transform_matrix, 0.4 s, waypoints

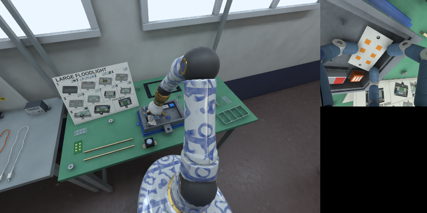R 478 50 851, 0 36 -93, -1 93 36, 50, tips 0 -35 137, 27 16 137, -27 17 137. Base. Camera 14 128 1538, 61 -19 -77, -29 -96 0
matrix: -1.000 -0.009 -0.002 0.478 -0.009 0.933 0.361 0.050 -0.001 0.361 -0.933 0.851; gripper: 0.050; thumb: 0.000 -0.035 0.137; index: 0.027 0.016 0.137; middle: -0.027 0.017 0.137
base: 0.000 0.000 0.000

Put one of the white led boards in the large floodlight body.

matrix: -1.000 -0.009 -0.001 0.478 -0.008 0.933 0.361 0.050 -0.002 0.361 -0.933 0.850; thumb: 0.000 -0.036 0.138; index: 0.027 0.017 0.138; middle: -0.028 0.017 0.138
